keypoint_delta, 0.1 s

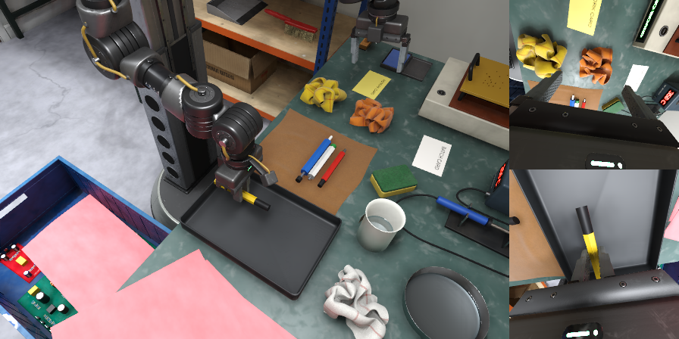R -30 680 460, 0 100 -1, -53 0 -85, 17. L 319 566 793, 14 98 -10, 81 -17 -55, 110. Base. Camera 741, 0 79 61, 100 0 0

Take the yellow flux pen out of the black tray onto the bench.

R504490501495500498502500505 L500500500 B500500500
